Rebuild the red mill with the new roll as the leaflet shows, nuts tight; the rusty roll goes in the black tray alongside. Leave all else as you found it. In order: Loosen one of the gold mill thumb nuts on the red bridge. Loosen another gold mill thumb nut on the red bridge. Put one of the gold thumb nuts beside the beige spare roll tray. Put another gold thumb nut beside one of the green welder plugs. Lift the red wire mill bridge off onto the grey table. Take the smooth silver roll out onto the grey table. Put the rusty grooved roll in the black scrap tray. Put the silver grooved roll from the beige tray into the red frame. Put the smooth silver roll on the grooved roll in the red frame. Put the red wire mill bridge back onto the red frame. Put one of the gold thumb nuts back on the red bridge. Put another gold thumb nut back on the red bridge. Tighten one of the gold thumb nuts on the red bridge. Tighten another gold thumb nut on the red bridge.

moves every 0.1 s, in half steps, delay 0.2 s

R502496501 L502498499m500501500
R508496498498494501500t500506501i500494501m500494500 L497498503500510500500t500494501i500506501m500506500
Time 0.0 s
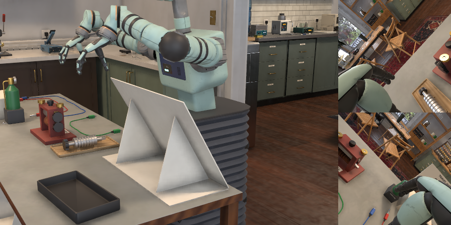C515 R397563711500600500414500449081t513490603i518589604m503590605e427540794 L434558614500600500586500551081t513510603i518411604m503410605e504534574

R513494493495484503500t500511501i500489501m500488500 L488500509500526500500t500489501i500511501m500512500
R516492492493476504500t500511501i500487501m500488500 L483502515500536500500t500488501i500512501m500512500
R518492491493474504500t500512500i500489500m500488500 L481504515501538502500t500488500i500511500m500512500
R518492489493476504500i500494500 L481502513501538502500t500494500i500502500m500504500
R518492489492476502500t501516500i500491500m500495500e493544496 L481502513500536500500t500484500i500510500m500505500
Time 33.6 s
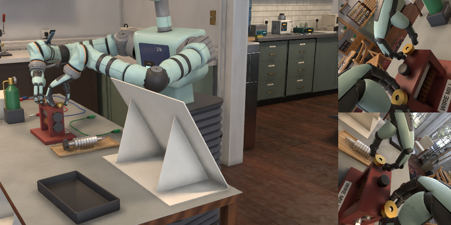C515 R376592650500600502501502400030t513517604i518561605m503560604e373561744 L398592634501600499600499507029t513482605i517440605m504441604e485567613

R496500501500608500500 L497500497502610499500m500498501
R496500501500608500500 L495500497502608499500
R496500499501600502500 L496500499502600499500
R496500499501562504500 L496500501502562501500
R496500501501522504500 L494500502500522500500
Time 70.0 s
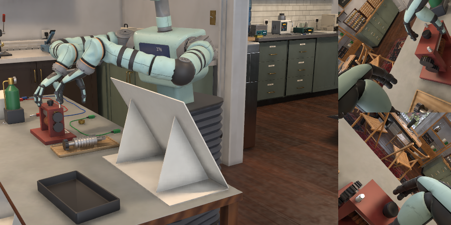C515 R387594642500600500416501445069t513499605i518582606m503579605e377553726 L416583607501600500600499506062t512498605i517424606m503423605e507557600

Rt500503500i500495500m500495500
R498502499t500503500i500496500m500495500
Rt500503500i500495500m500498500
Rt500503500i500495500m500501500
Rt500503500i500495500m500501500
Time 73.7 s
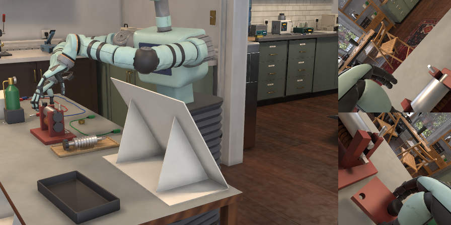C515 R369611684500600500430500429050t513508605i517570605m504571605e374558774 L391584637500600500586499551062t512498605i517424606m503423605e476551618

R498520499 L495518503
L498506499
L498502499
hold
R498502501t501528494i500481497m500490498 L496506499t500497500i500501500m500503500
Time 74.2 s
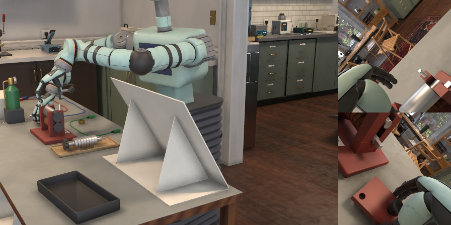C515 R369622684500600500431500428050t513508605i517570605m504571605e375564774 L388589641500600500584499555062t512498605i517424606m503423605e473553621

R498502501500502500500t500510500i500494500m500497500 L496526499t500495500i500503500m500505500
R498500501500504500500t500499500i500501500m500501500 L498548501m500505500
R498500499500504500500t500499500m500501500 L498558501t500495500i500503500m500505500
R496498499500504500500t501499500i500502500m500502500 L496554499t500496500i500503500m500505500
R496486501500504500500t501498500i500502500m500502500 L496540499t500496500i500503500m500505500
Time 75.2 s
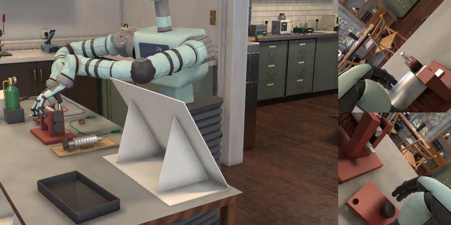C515 R369614684500600500428500431065t513500604i518577606m503578605e374560774 L388603640500600500584499555043t513489605i517430606m503435605e474561622

R476428529500498500500 Lt500496500i500505500m500499500
R481442522500496500500t500501500 Lt500501500i500506500
R488468511 Lt500501500i500506500
R493492504 Lt501494499i500505499m500503499
Lt502480495i500513496m500508498
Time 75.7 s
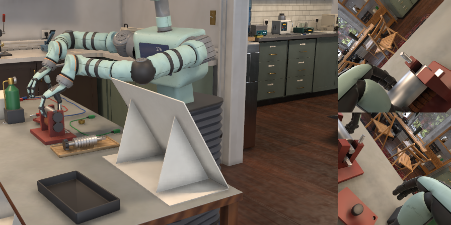C515 R365594691500600500429499429069t513498604i518580606m503580605e376546782 L388603640500600500584500555036t512485605i517437606m503436605e474561622

Lt503468490i500521494m500512497
Lt503466487i499523492m500512496
Lt503466487i499523492m501512496
L496498501
Li500524492
L496498501
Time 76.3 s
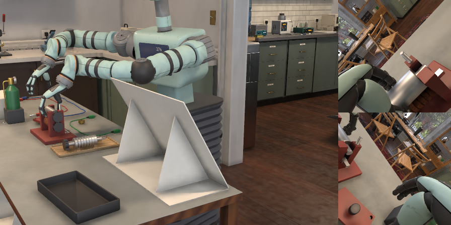C515 R364592691500600500430500429069t513499604i518580605m503580605e376545783 L388603640500600500584500555031t512482604i517439605m503438605e474561622

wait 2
L496468501
L497436503
L499410502
R499496502 L506398507
R499480498 L533420524
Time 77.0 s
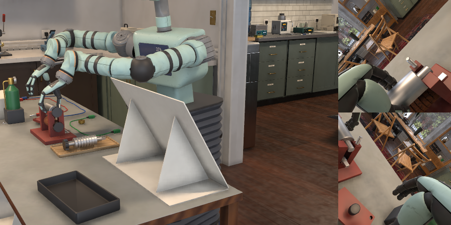C515 R364592691500600500430500429069t513499604i518580606m503580605e376545783 L388597641500600501584499555032t513483604i518439605m504438605e473558621

R502464491 L560456540498502501500
R513460470502504499500 L577482548498502499500
R521464447502508499500 L582492553
R526480433500508500500 L582498553499502496500
R531496428500508500500 L582504553
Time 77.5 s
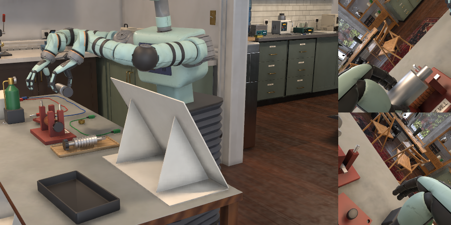C515 R366586688500600500429500430068t513499604i518580606m503580605e375544779 L400581649499600499584501554032t512483604i518439605m504438605e477548616

R532500425500508500500 L578518552499502496500
R532500425498510501500 L570536546
R531502428498510501500 L550562534
R530502426500508500500 L530584521e507556494
R532502425500508500500 L513594511e509576496
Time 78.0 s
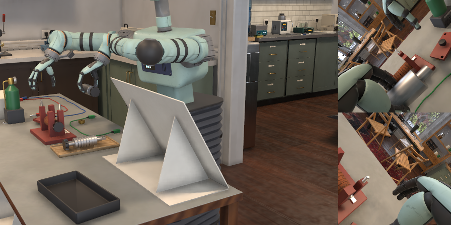C515 R375583668500600500423501436068t513499604i518580606m503580605e371547756 L423586663500600498585501552032t512483604i518439605m504438605e481543613

R532502425498508501500 L503596503e514574498
R533504427498508501500 L499590502e516568500
R530508432498508501500 L498580501500502500500t505466487i499523492m500513496e518558499
R521522453500506500500 L498558501e516540498
R508534475 L496532501e514524496
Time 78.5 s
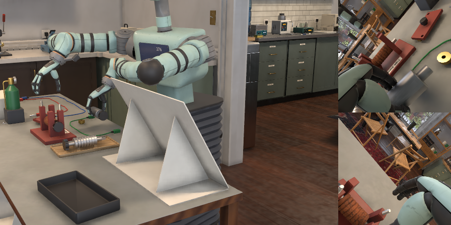C515 R384583650500600500418501442068t513499604i518580606m503580605e375547732 L427609665501600498585500552032t512483604i518439605m504438605e482562614

R500526492 L497512503e511510495
R498510501498500501500 Le509500494
hold
hold
hold
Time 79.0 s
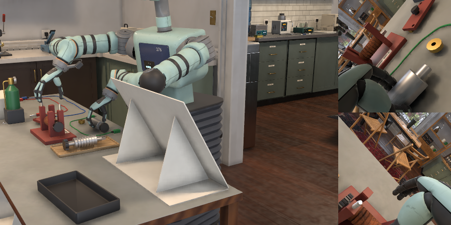C515 R388589641500600501416501445068t513499604i518580606m503580605e378550724 L427621666501600498586500552031t514483605i518439605m504439605e483569615

hold
R496532499t500505500i500496500m500495500 L496502499t501482495i500512497m500506498
R494566500 Lt501500500i500501500m500501500
R494586502t500505500i500496500m500495500 L498500501t500501500i500499500m500499500
R496592501t500505500i500496500m500495500 Lt500501500i500498500m500498500
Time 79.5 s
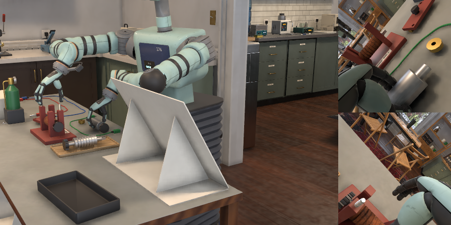C515 R388593641500600500416500445064t513501604i518578606m503577605e378552724 L427622665501600498586500552032t514484605i518439605m504439605e483569615

R498574499t500505500i500496500m500495500 Lt500501500i500498500m500498500
R498552501t500505500i500496500m500495500 Lt500502500i500498500m500497500
R496526501t500505500i500496500m500495500 Lt500508500i500492500m500492500
Rt500505500i500496500m500495500 Lt499511500i500487500m500487500
Rt500504500i500495500m500495500 Lt499510500
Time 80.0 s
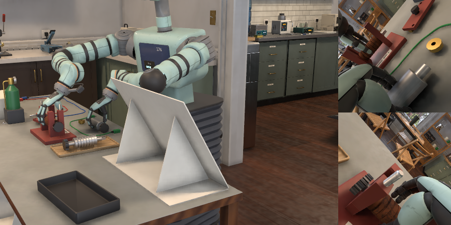C515 R388611641500600500416500445051t513508604i518572605m503571605e379563724 L427621666501600498586500552038t514486605i518436606m504436605e483569615

Rt500504500i500495500m500495500 Li500495500m500495500
R498502499t500504500i500495500m500494500 L496498499t499502500
Rt500504500i500495500m500495500 L496496499
Rt500504500i500495500m500494500 L498492501
Rt500499500i500494500m500500499 L498492501
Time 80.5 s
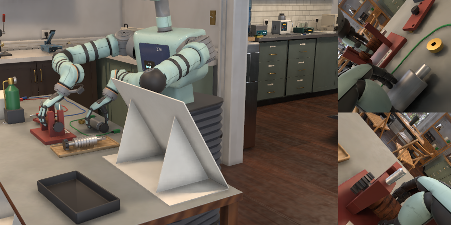C515 R388612641500600500416500445037t513514604i518564606m504562606e380564724 L427621665501600498586500552061t513498605i518424606m504424605e483569615

Rt500501500i500499500m500498499
Rt501514498i500492498m500494498 L496498501
Rt502527493i499484495m500490497
Rt503535487i499478492m500487495
hold
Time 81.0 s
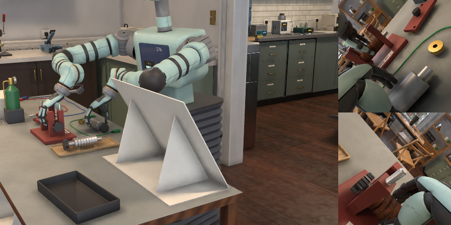C515 R388612641500600500416500445033t513515605i518561605m503561605e380564724 L427620666501600498586500552061t513497605i518424606m504424605e483568615

Rt504534487i500478492m501486495
L498502501
Rm501486496
L498502499
L498502499
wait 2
R498468501 L498472501t500496500i500503500m500504500
R498434501 L499446498
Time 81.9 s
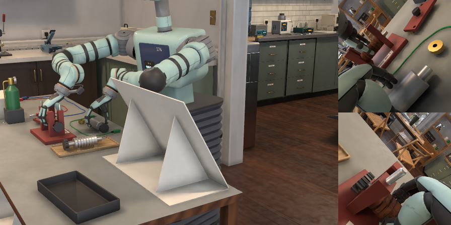C515 R388613641500600500416500445031t513516604i518560605m504560605e380564725 L427620665501600498586500552061t513497605i518424606m504424605e483568615

R498404501 L504440491500508500500i500503500
R496388501 L509448485500516500500t500498500i500501500
R494384502 L514460474502524499500t501487499i500508499m500505499
R489388505 L518468464501532498500t500499500i500500499m500501500
R469400516500504500500 L519472462499534498500t501486498i500509499m500505499
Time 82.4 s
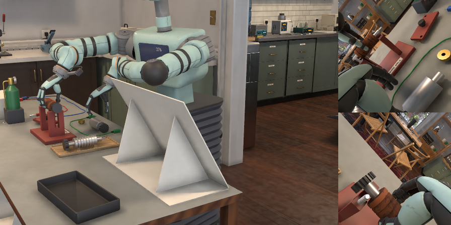C515 R388592641500600500416500445031t513517604i518560605m504560606e378554724 L429607663501600498590500544053t513493605i518427606m504428605e485560611

R448414530500508500500 L519472462500534500500t499506500i500497500m500498500
R431430543500510500500 L519472462502534499500
R420444550500512500500 L520474464502534499500
R417452553500512500500 L522474463500534500500t500504500
R418454552500512500500 L521472461500534500500
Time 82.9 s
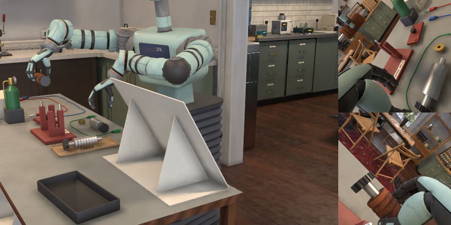C515 R376570648500600500413500450031t514516605i518560605m504560606e375541731 L435599652501600499599500514049t512491605i518429605m504429605e503557601

R418454550500512500500 L519472460501536498500
R418452550500512500500 L519472460501536498500
R418452552500512500500 L521472461500534500500
R420454552500510500500 L521472461500534500500
R427458546500510500500 L519472462502534499500
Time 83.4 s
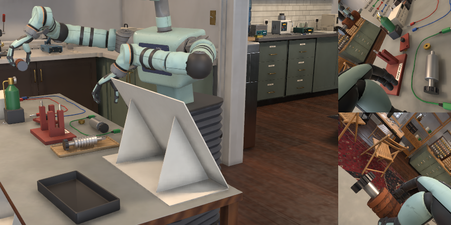C515 R354558663500600500408500460031t514516605i518560605m504560606e373536744 L442591642500600499598499480052t512493605i518428605m504428605e521552596

R436464539500510500500 L518474464502532499500
R462478522 L509486479500520500500
L500496494
R496496499
L498500501
